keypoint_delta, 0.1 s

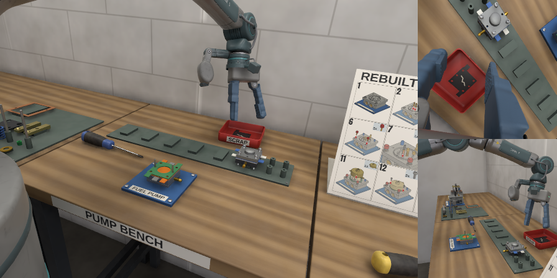R 98 279 743, 3 93 -36, -97 -5 -22, 68. Base. Camera 372, 3 43 90, 100 -7 0

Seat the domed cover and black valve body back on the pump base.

R467514472553467494577472438 B500500500
